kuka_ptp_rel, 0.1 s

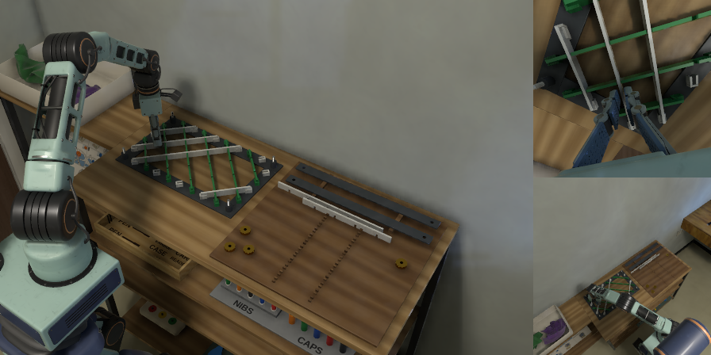R joints -31 50 -13 78 13 52 -120, 578 233 45, 1 1 -100, -71 -70 -1, 12. Torso joints 332. Base. Camera -388 -826 1147, 61 41 -67, 55 -83 0

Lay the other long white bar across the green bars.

PTP_REL {A1 0.42, A2 -0.75, A3 -0.27, A4 -0.39, A5 -0.30, A6 1.61, A7 0.10}
GRIP(9.0)
SET_torso({t1 1.9})
